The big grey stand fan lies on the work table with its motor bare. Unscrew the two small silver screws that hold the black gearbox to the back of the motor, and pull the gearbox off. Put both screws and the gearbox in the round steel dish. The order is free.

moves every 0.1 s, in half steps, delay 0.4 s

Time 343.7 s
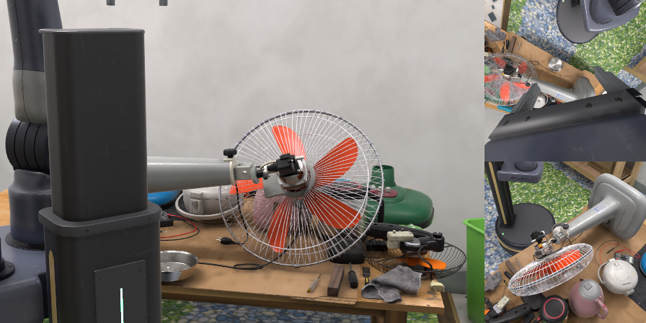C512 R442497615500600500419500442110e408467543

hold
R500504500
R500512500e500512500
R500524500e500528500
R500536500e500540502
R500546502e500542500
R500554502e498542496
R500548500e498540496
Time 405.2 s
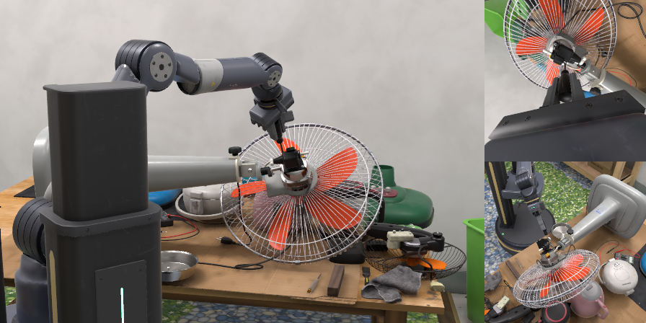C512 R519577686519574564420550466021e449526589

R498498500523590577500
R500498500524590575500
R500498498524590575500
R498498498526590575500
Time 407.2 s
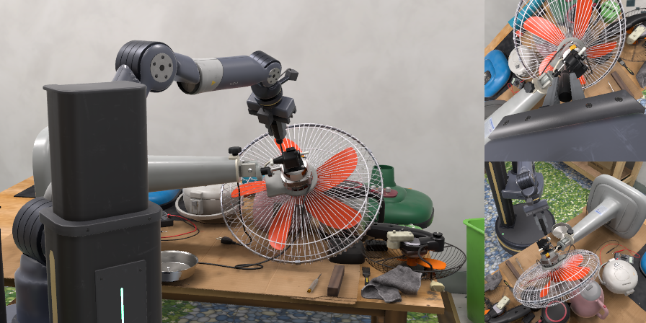C512 R519577686519577561583521448021e450526590

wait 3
R500502504
R502506506498494494500
R502504504489462470500
R502504502480428441500
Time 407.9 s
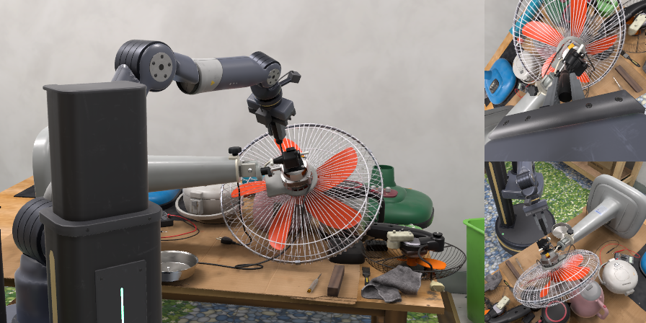C512 R519577686519576562581523446021e449526589

R500504502476414427500
R500504502477408423500
R500504502474408425500
R500504502474408425500
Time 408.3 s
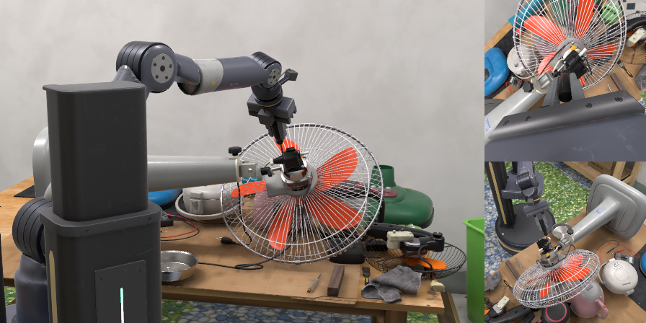C512 R520578686520577561595500469021e450527590

R500504502476410425500
R500502502477408423500
R500502504475408423500
R500502504475410423500
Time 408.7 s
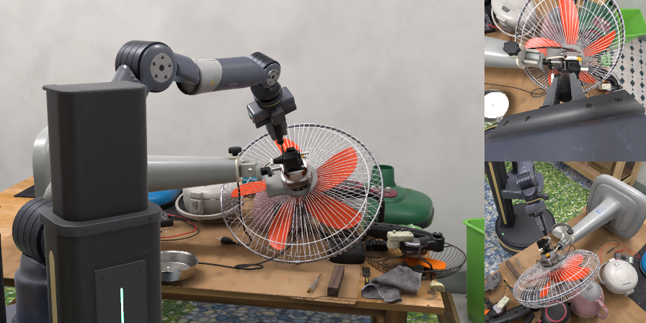C512 R520578686521576561577449537021e449527590

R498502504475408423500
R498504502475408423500
R498504502475408423500
R498504502474410425500
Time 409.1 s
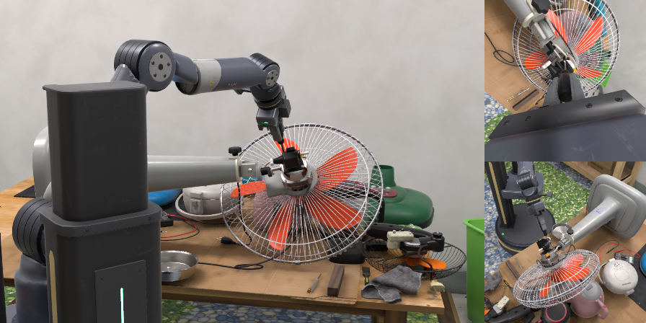C512 R520578687523575563502436576021e449526589

R498502504474410427500
R498502504474408425500
R498502504476408425500
R498504502475406423500
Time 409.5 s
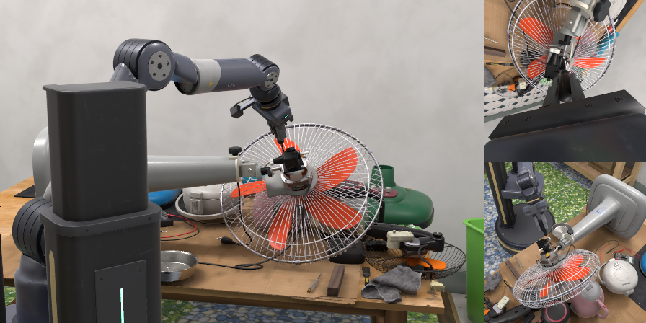C512 R520578687522574564425471559021e449526589

R498504502475410423500
R498504502476410425500
R498504502474408425500
R498504500474410425500
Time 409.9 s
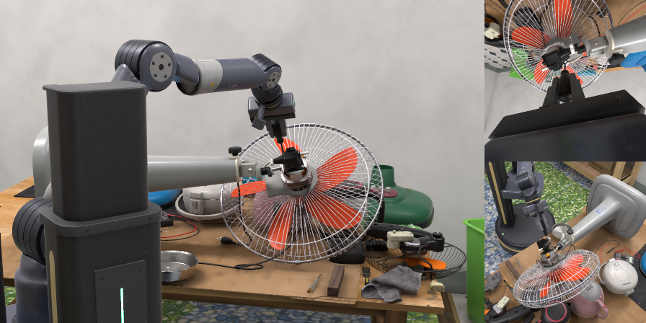C512 R520577687519574565404529496021e450526589

R498504500476410425500
R498504500476410425500
R498504500476410425500
R498504500476416429500
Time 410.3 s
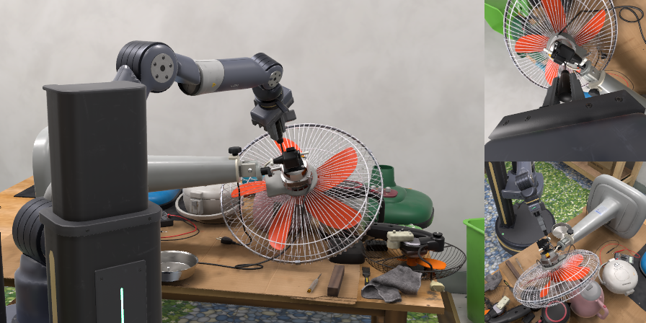C512 R519577687518575564457564437021e450527590

R500504500485448455500
R500502502495480484500
hold
hold
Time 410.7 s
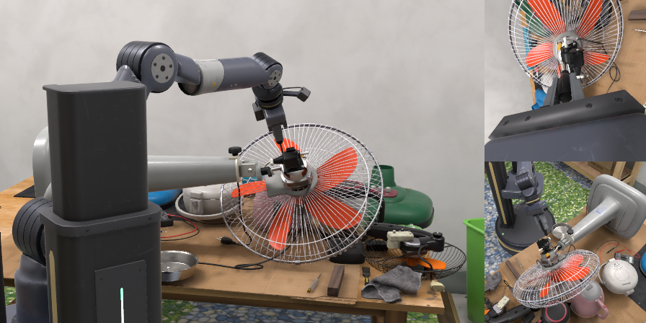C512 R519578687518576562540552425021e450527590

R498498498
R498494496502506504500
R498492496509534528500
R498494498518566555500
R498496498522580567500
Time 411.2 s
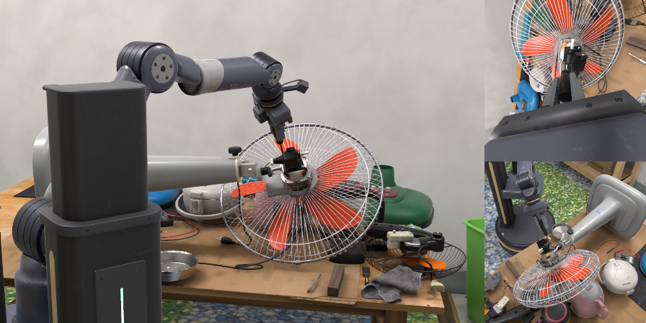C512 R519578687518576562550547427021e450527590

R498498498524584571500
R500498500522582569500
R500498500522584569500
R500496500522582569500
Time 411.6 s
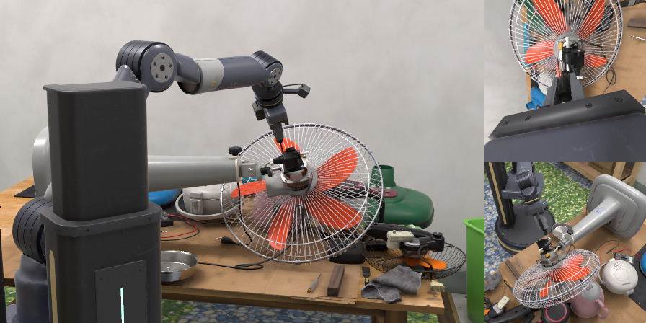C512 R519577686518576563509563422021e450526589

R498496500524584569500
R500498498524584571500
R498498498524584571500
R500498498522582569500
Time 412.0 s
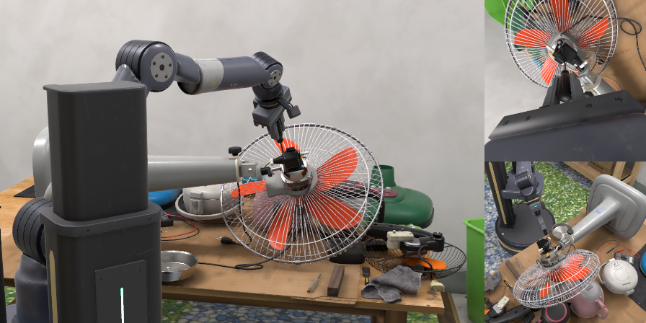C512 R519577686519575564435558451021e450526589

R500498500522584569500
R500498498522584571500
R498498498524584571500
R498498498524584569500
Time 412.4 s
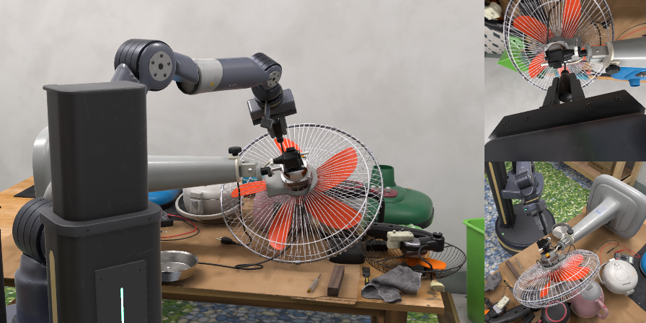C512 R520577686520574565402516513021e449526588

R498498498524584569500
R500500498522582569500
R500500498522582569500
R498500500524586571500
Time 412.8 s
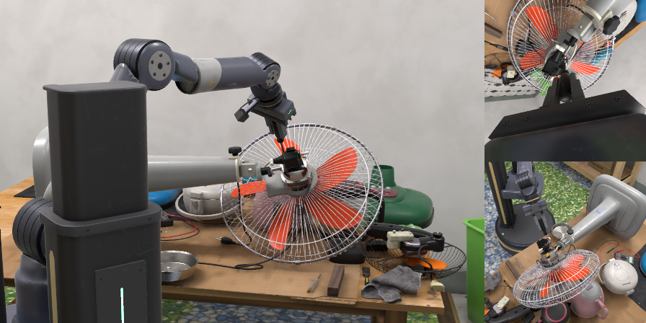C512 R520577686522574564434463565021e449525589

R496498500524584569500
R498498498524582569500
R498498498524584571500
R498498498522584571500
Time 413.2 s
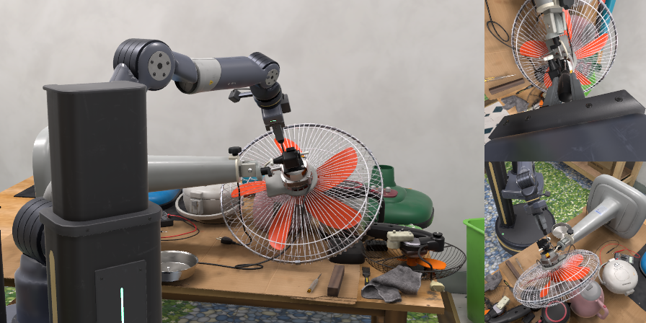C512 R520577686522575562509435575021e449526589

R496498500522584571500
R498500500524584569500
R498500498524584569500
R498498498522582569500
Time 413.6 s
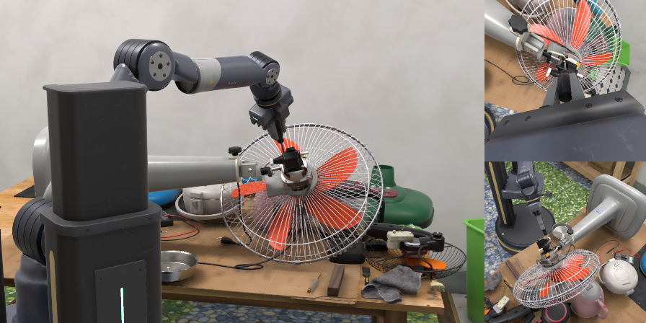C512 R520577686521576561578449536021e449526589

R498498500520578565500
R498500500513550540500
R498498500506518514500
hold
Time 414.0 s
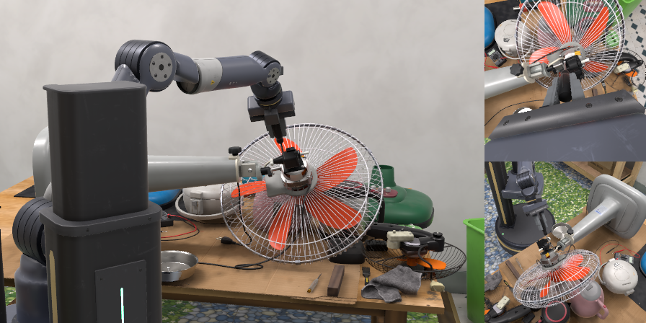C512 R519577686520576561596497473021e450526589

hold
R498498498500500500500
hold
hold
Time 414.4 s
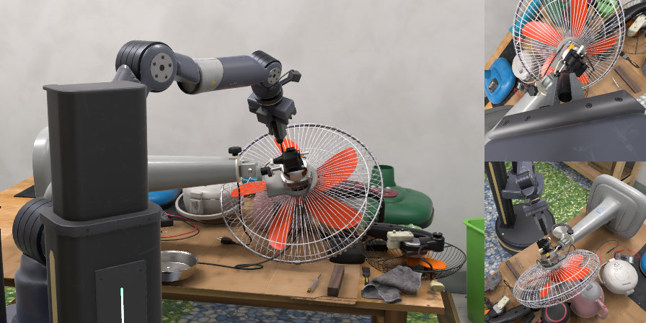C512 R519577686519576562582522447021e450527590

hold
hold
R498502500
R500504502502502500500
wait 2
R498498498
hold
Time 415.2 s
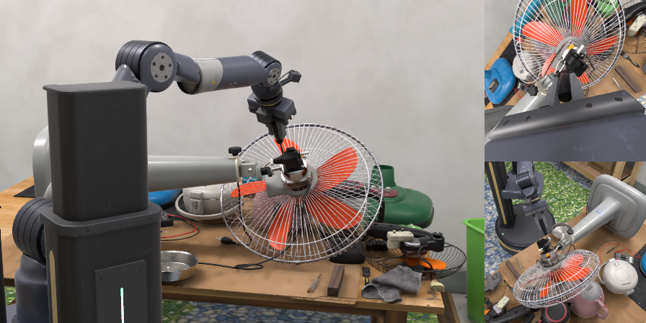C512 R519578686519576562581523447021e450527590

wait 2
R498504502
R500510506
R500514508
R500518510498498502500
R500522512
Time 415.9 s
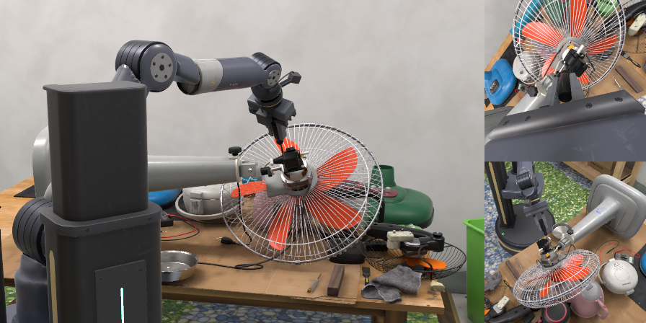C512 R519578686520576562581523446021e450527590

R500526514
hold
hold
R499526516
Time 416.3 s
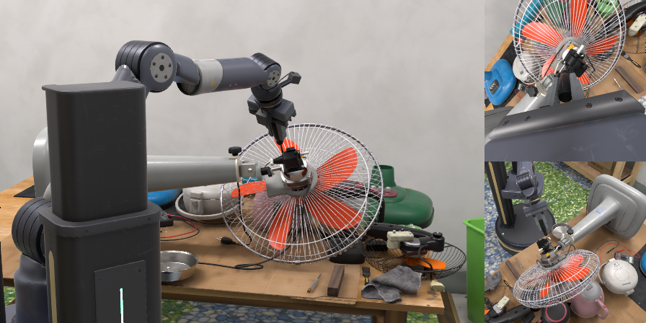C512 R519578686519576562581523447021e450527590

hold
hold
R501530516494484490500
R503530516491472480500
R503532518492480486500
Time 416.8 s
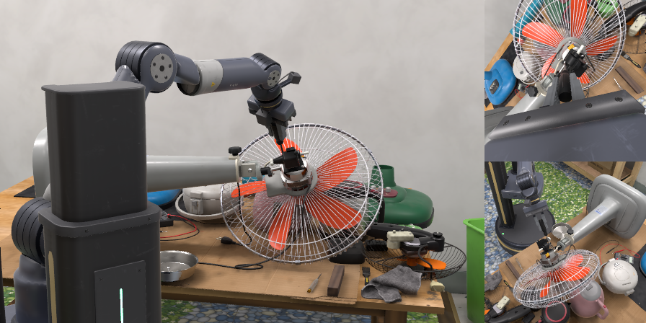C512 R519578686520576562581523447021e450527590

R503532518494492496500
R501532518496496500500
hold
hold
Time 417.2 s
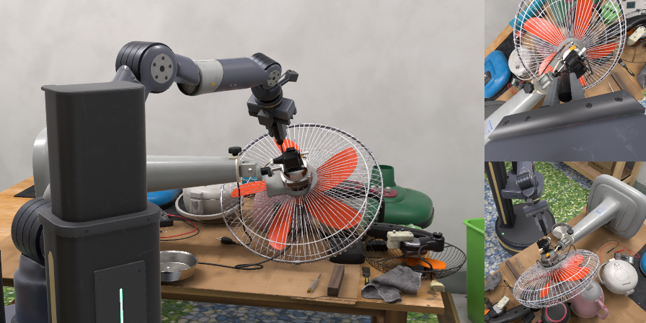C512 R520578686519576562589513456021e450527590

R501532518492484488500
R501532518491472478500
R503532518493478484500
hold
hold
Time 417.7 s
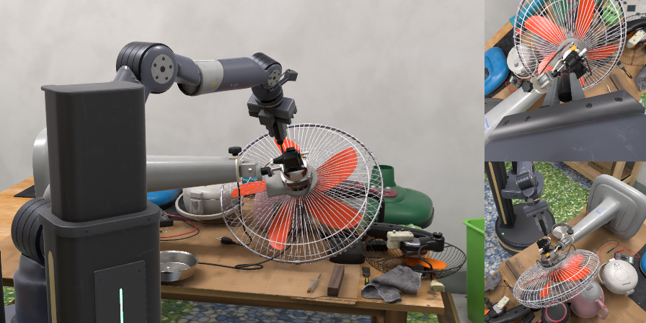C512 R520578686519576562590511458021e450527591

hold
hold
R501532518492484488500
R501534518489472478500
